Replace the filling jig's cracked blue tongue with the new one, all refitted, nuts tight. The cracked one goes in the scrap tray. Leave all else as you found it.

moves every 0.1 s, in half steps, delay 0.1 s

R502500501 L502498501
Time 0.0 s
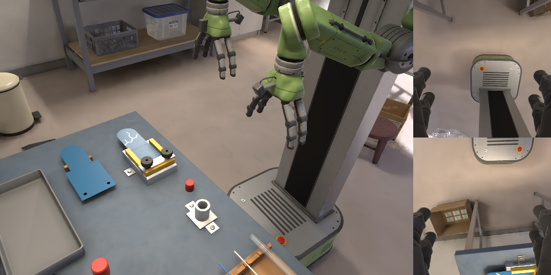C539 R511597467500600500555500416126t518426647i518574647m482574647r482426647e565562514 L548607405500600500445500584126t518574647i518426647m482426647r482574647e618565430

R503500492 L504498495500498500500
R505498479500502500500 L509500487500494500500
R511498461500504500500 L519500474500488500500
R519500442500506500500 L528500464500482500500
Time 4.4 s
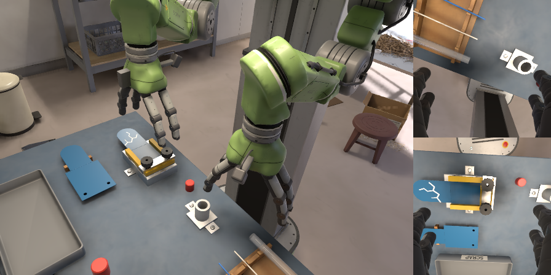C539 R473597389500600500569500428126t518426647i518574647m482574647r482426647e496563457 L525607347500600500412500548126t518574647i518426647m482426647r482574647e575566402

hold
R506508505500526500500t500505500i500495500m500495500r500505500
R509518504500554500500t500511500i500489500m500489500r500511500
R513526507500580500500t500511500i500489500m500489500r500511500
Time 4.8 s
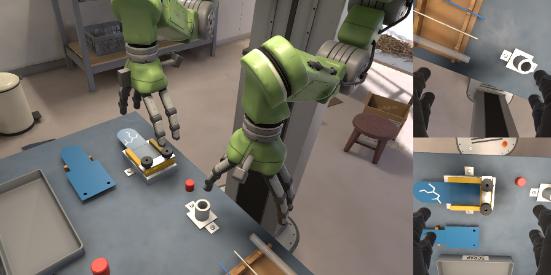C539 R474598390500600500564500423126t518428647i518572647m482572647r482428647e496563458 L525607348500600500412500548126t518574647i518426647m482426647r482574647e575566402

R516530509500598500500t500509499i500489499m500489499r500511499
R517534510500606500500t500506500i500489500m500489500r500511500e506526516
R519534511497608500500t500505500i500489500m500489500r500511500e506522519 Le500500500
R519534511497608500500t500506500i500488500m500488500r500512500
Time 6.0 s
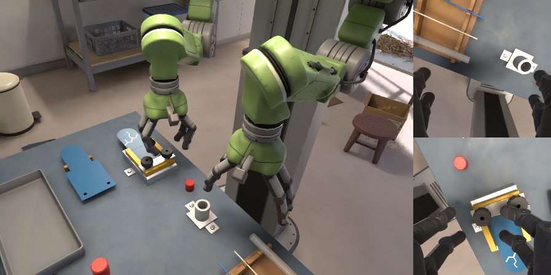C539 R483616394500600500406500467054t518461647i518530647m482530647r482470647e499579465 L525607348500600500412500548126t518574647i518426647m482426647r482574647e575566403

R500500503t500503500i500493499m500493499r500507499
Rt500514496i500476492m500476492r500523492
R502502501t500505500i500497500m500497500r500503500
R500510500t500504501i500499502m500499502r500501502
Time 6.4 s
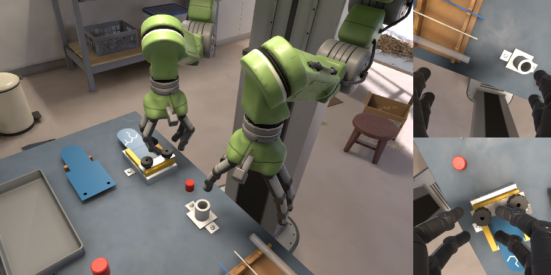C539 R483616394500600500405500468032t518472646i518520645m482520645r482480645e499579465 L525607348500600500412500548126t518574647i518426647m482426647r482574647e575566402

R500520500t500501501i500502503m500502503r500498503
R499526502t500504500i500497501m500497501r500503501
R500524503t500505500i500495500m500495500r500505500
R502514501t500504500i500495500m500495500r500505500
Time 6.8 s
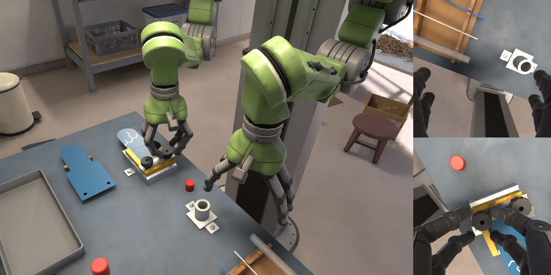C539 R483620394500600500405500468024t518478646i518517647m482517647r482483646e499581465 L525607348500600500412500548126t518574647i518426647m482426647r482574647e575566403

R502504501500498500500t500504500i500495500m500495500r500505500
Rt500505500i500495500m500495500r500505500
R500500503500498500500i500495500m500495500r500505500
Rt500504500i500495500m500495500r500505500
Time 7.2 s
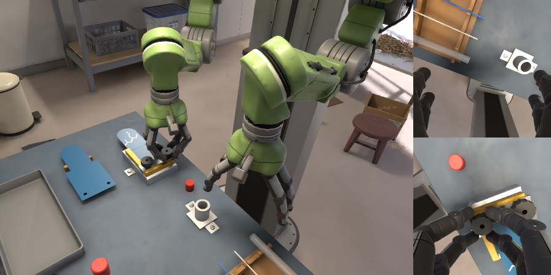C539 R483622394500600500406500467012t518484646i518512647m482512647r482488647e499583465 L525607348500600500412500548126t518574647i518426647m482426647r482574647e575566403

R500500500500498500500t500505500i500499500m500495500r500505500
R502500501500496500500m500499500r500500499
R502500501500488500500t500505500r500500499
R502500501500450500500t500505500
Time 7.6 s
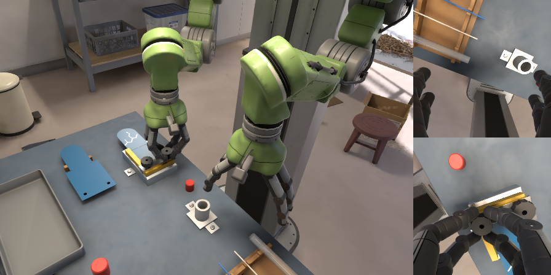C539 R483622394500600500406500465005t518489646i518510647m482508647r482491647e499583465 L525607348500600500412500548126t518574647i518426647m482426647r482574647e575566402

R502498501500406500500t500501499i500495498m500495498r500504498
R500498503500384500500t500504497i500487495m500488495r500513495
R500498503500380500500t500510495i500481491m500481491r500519492
R500498500500380500500t500512495i500480490m500480490r500520491
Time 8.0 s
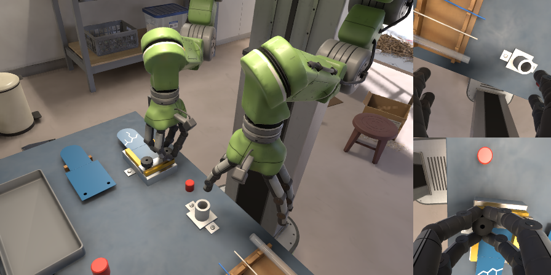C539 R483622394500600500449500414000t519493645i518507646m482506646r482493646e499580466 L525607347500600500412500548126t518574647i518426647m482426647r482574647e575566402

R502498501500378500500
R500498503500378500500
R502498501500378500500
R500498503500380500500t499508496i500483491m500483491r500517491
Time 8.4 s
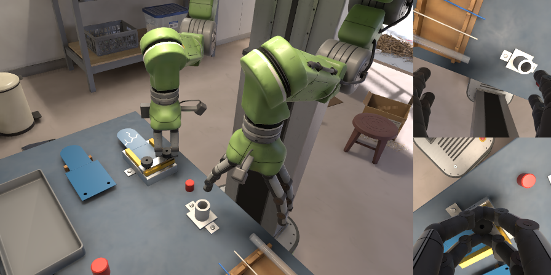C539 R483622394500600500523500403000t519497644i518504645m482502645r482496645e499577467 L525607347500600500412500548126t518574647i518426647m482426647r482574647e575566402

R500498503500380500500i500483491
R500498503500378500500
R500498503500378500500e501476506
R500498503500378500500 Le498508499
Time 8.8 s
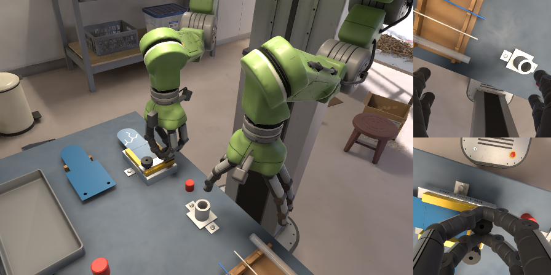C539 R483622394500600500590500456000t519498644i518504645m482502645r482496645e499574468 L525607347500600500412500548126t518574647i518426647m482426647r482574647e575566402

R499498502500380500500
R499498502500380500500
R499498502499380502500
R499498502499378502500e500494503
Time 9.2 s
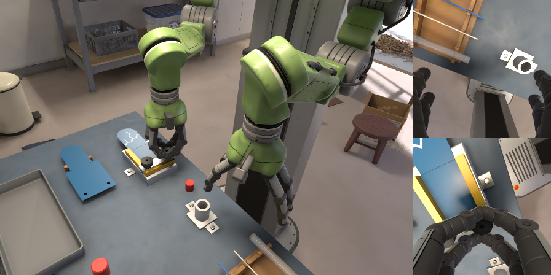C539 R483622394500600500591500541000t519498644i518504645m482501645r482496645e499569468 L525607348500600500412500548126t518574647i518426647m482426647r482574647e575567402

R499498502500378500500
R499498502502378501500e500502497
R500498500500380503500
R500498500499380502500e500504500 Le500498500
